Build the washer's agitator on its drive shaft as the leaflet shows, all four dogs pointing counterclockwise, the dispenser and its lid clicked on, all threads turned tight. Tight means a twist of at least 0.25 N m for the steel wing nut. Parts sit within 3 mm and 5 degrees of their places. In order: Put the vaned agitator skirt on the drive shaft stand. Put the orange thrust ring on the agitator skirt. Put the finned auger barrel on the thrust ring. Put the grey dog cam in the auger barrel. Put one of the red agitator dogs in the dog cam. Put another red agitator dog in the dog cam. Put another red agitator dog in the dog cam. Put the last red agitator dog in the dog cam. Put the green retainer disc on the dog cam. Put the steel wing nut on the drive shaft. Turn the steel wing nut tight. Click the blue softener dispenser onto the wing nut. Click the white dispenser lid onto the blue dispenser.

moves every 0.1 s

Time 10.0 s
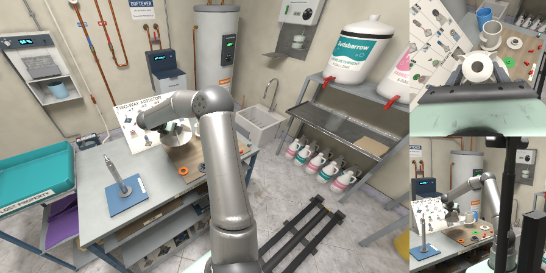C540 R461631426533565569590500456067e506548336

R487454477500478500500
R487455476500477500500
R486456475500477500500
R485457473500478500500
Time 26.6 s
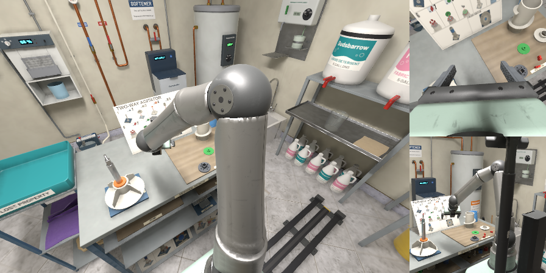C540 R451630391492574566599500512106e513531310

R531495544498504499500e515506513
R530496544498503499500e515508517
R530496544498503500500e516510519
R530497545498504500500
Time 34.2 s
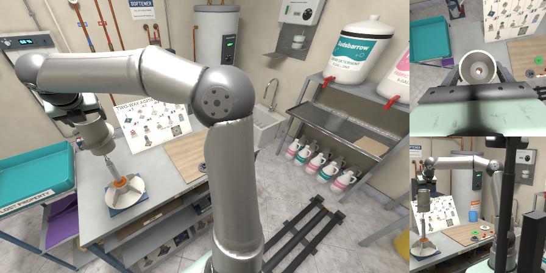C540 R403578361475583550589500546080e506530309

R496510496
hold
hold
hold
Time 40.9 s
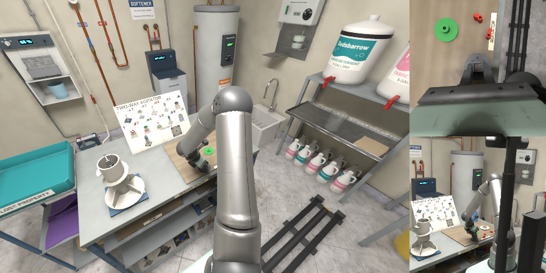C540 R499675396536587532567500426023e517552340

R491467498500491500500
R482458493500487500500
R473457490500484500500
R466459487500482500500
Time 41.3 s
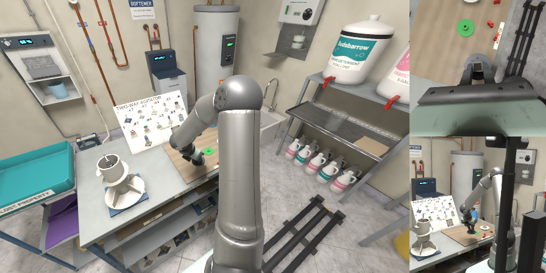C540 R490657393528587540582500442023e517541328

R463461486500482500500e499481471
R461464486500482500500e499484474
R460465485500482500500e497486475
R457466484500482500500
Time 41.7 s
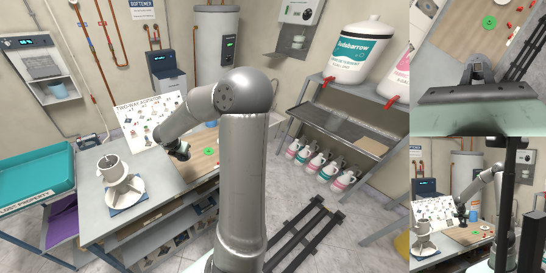C540 R472640387516587546595500467023e516533315

R457468484500483500500
R456469483500482500500
R456470482500482500500
R455471482499482500500
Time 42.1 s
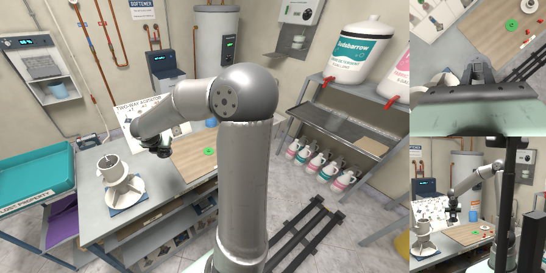C540 R452627379503587549600500495023e513529306

R455472482499482500500
R454473482500482501500e499500498
R453474481500482501500
R453475481500483500500
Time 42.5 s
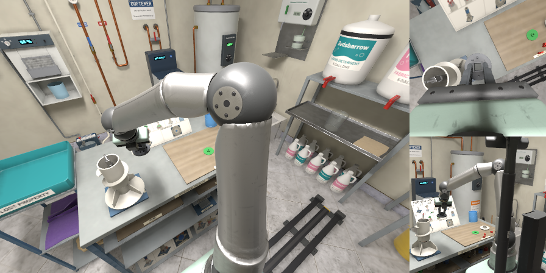C540 R433616372491587548598500519023e512528305

R452476480500482500500
R452478480500482500500
R453483480500483501500
R458497482500485501500
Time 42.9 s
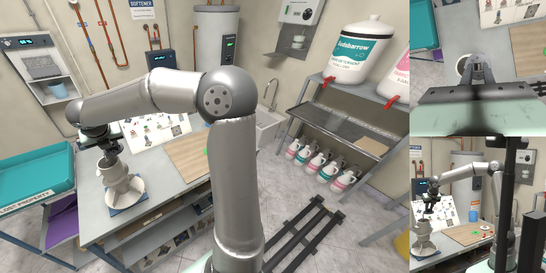C540 R409606362477587543588500548023e508531311

R468510486500487500500
R482518493
R495519498500498501500
R500512499e499503506
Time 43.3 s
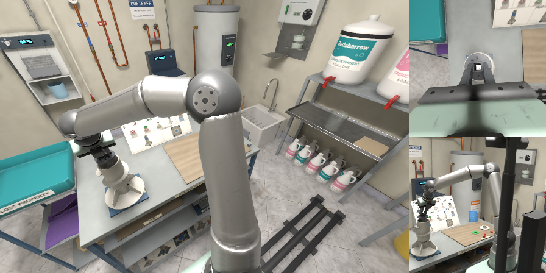C540 R403613359473587540583500555023e503534316

R501504500500500500500
hold
R500500500
hold
R500502500
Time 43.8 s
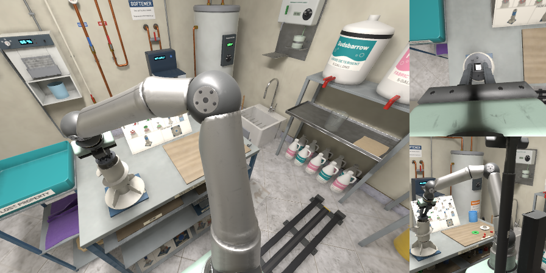C540 R403614359473587540583500555023e503535317

R501504499
R501505500
R500505500
R500505500
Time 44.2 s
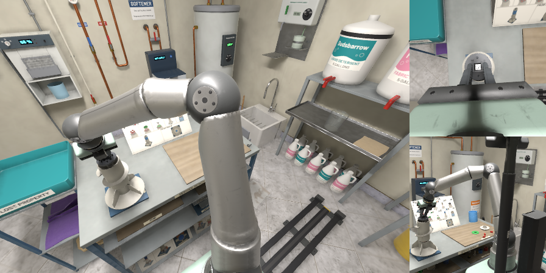C540 R403616359473587540583500555023e503535318

R500505500
R500506500
R500506500
R500505500
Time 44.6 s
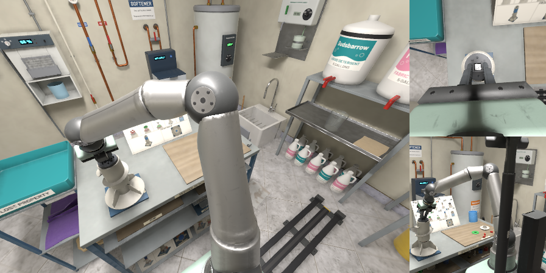C540 R403618359473587540583500555023e502536318

R500505500
R500505500
R500505500
R500505500
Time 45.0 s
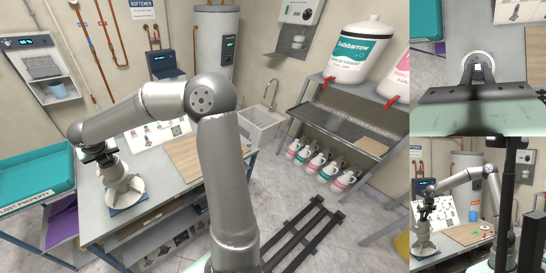C540 R403621359473587540583500555023e501536319

R500504500500500500513
R500502500
R500501500
hold
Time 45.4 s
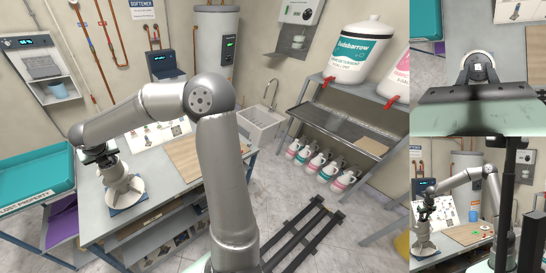C540 R403622359473587540583500555036e501536319

hold
hold
R501488500500503499500
R503475501499507499500
R512467504498516499500
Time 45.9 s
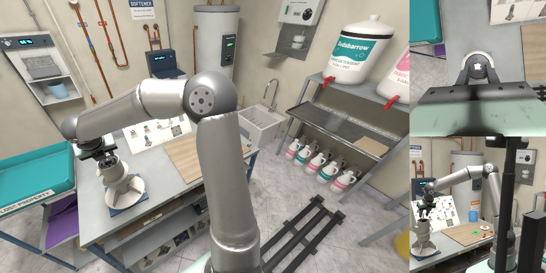C540 R404615359477588541588500548036e501535317

R523467510497524499500
R536475514496528499500
R546487518495530498504
R550498519495531499500e510496493
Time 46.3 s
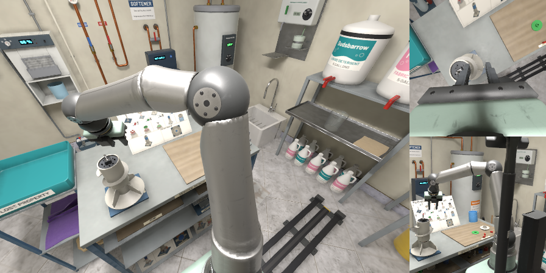C540 R419606365495591542599500512036e504531310

R550506519495531500500
R551511519495531500500
R549515518495531500500
R547517517495530501500
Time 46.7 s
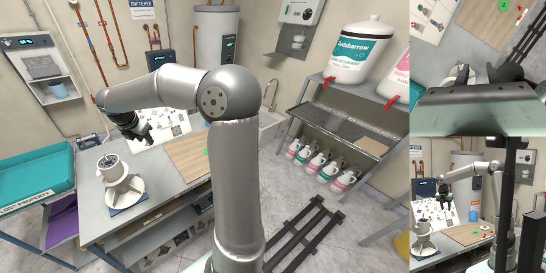C540 R441610373512594533593500464040e508530309

R547519516496530502500
R546520516496531503500
R544522516496531503500
R543524516497530503500
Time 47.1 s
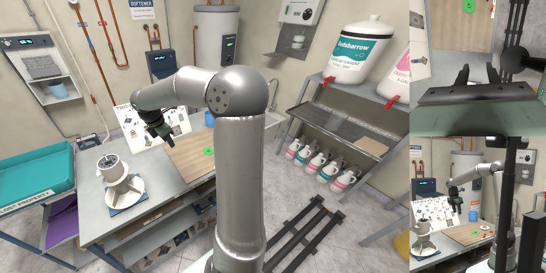C540 R464620381521596517562500422040e512531312

R542524516497530504500e513506515
R542524515498531504500e515507516
R542526516498530504500
R540527515499530505500
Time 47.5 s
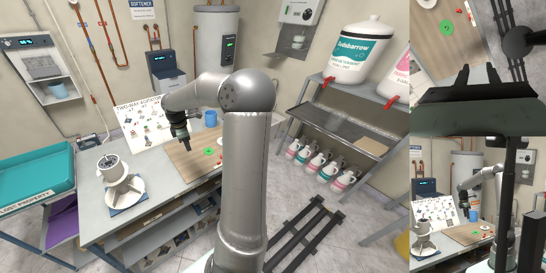C540 R483632388519598504519500402040e518535318

R539528515500530505500
R538529515500530505500
R537530516500530505500
R537532516501531504500
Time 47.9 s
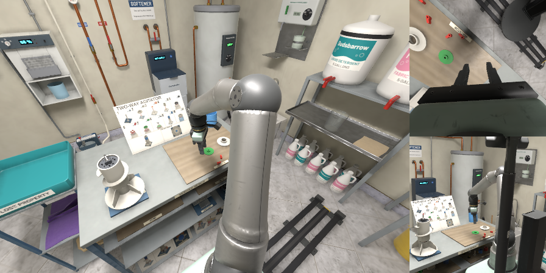C540 R500646394511599496471500404040e525539325

R536533515502531504500
R534534515503530504500
R532535514503530504500
R527536513503528504500
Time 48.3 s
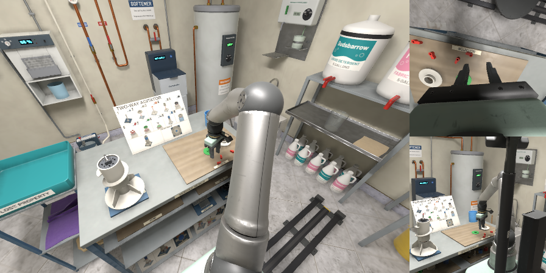C540 R515661401503600497431500428040e531546333

R522535510503525503500
R514529506503520502500
R507521504503513501500
R502511501501507500500
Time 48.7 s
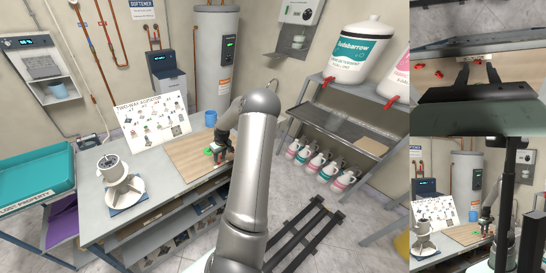C540 R521673403500600500414500449040e533552338

R500503500500502500500
hold
hold
R500508500500501500500e503505503
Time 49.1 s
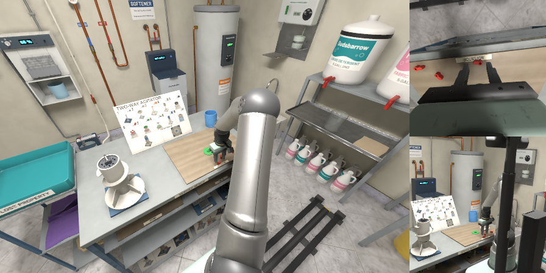C540 R521673403500600500414500450040e533552339

R501516500500503500500e502508507
R501515500e500507507
R500510500e499505505
R500505500e500503502
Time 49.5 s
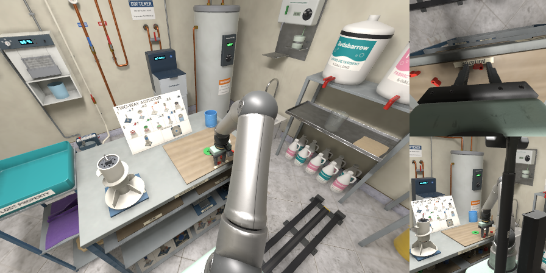C540 R521679403500600500412500452040e533555342

Re500501500
hold
R500500500500500500460
hold
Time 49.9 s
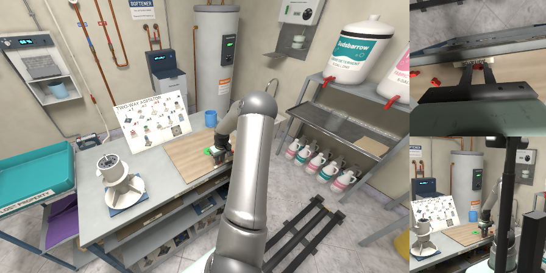C540 R521679403500600500412500452025e533555342

hold
hold
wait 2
R497486499
R493471497
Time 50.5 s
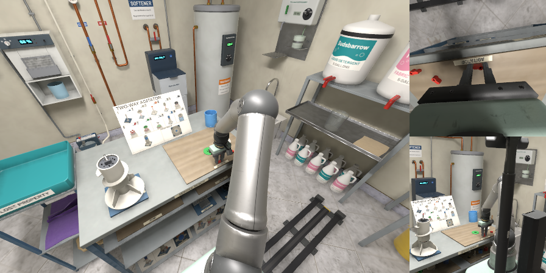C540 R520675403500600500412500452024e533554340

R484462492
R475460489
R469461486
R467465484
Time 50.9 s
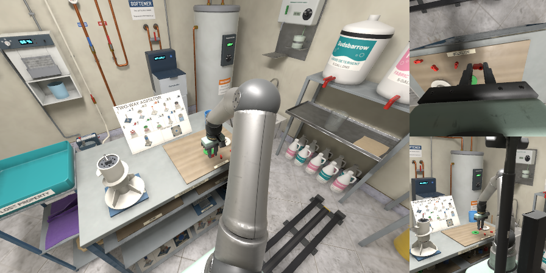C540 R508657398500600500412500452024e527544331

R465467485
R463468484
R463469483e488486480
R462470483e489487481
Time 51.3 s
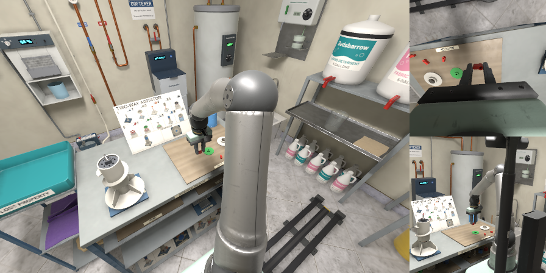C540 R492643391500600500412500452024e521536321

R461472483500499500500
R460473483
R460473482
R460474482
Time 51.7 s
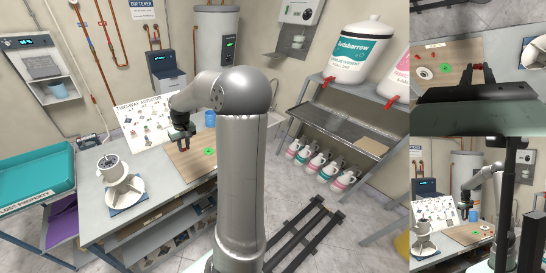C540 R474631383500600501413500451024e514532313

R459474482
R459475482
R459477482
R458478481
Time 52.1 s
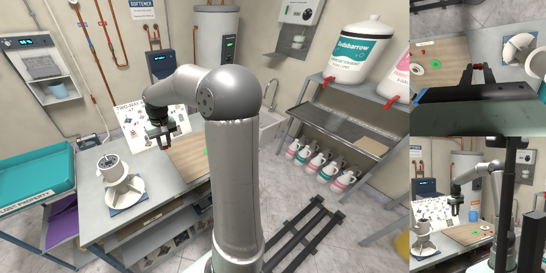C540 R455620375500600500413500451024e508530308

R457478481
R457478481
R457480481
R457482481e487505506
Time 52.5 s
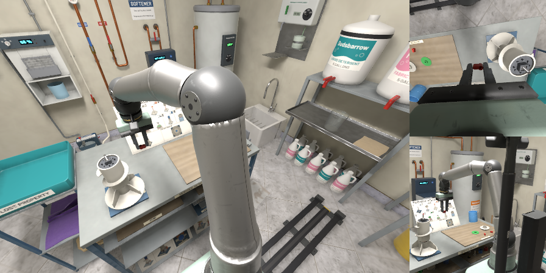C540 R436610366500600500413500451024e502530307

R456485481500499501500
R455487481
R454492479
R456500480
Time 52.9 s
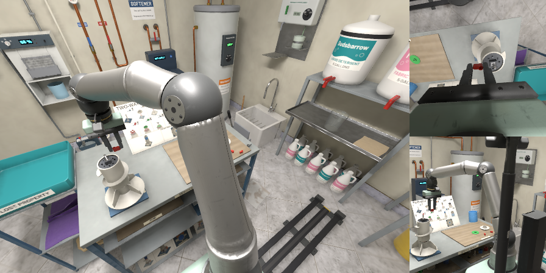C540 R418606359500600500413500450024e494533311

R468516486
R482529492
R493529497
R498522500
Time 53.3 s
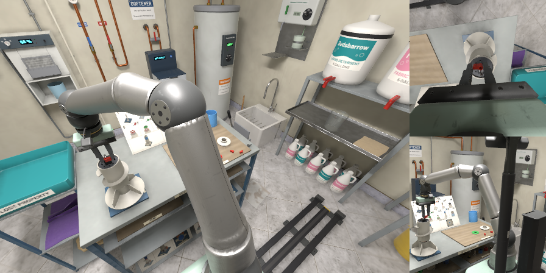C540 R408617354500600500413500450024e487537314

R500512500
hold
hold
hold
hold
